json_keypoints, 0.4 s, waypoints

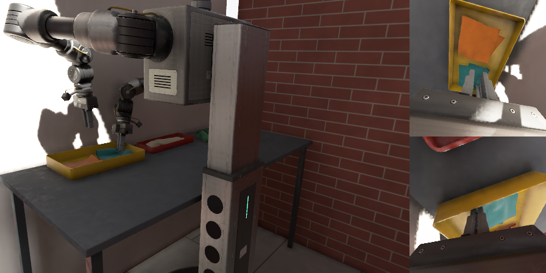R 543 -27 30, -18 31 -93, -98 5 21, 3. L 509 146 180, 0 -10 -99, 100 -4 0, 16. Base. Camera -574 786 448, 58 -78 -25, -79 -61 4
{"right": {"points": [564.8, -64.3, 142.1, 554.2, -28.0, 27.6, 531.4, -26.9, 32.5]}, "left": {"points": [509.0, 158.8, 299.5, 527.0, 145.7, 180.2, 490.7, 147.3, 180.1]}, "base": [0.0, 0.0, 0.000]}

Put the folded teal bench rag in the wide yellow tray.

{"right": {"points": [564.9, -66.4, 142.3, 552.5, -30.0, 28.1, 533.0, -29.0, 32.3]}, "left": {"points": [509.0, 158.9, 299.5, 527.1, 145.8, 180.2, 490.7, 147.4, 180.1]}, "base": [0.1, 0.0, 0.001]}
